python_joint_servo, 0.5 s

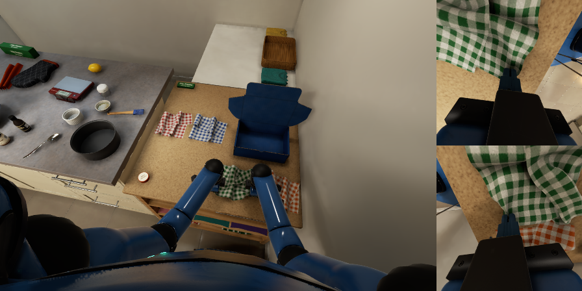R joints -15 5 79 0 -84 -74, 448 -118 41, 0 0 -100, 100 -1 0, 2. L joints -22 7 76 0 -83 -69, 447 65 42, 1 0 -100, -100 2 -1, 1. Torso joints 830. Base. Head 7 56. Camera 101 8 944, 55 7 -83, 12 -99 0
right.servo_j([-0.260, 0.085, 1.378, -0.001, -1.460, -1.297])
right.gripper.move(0.002)
left.servo_j([-0.390, 0.129, 1.325, 0.000, -1.446, -1.205])
left.gripper.move(0.001)
torso.move(0.830)
base.move(0.000, 0.000, 0.000)
head.move(0.120, 0.979)

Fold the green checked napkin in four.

right.servo_j([-0.300, 0.090, 1.577, -0.007, -1.630, -1.271])
right.gripper.move(0.000)
left.servo_j([-0.323, 0.101, 1.562, -0.011, -1.617, -1.247])
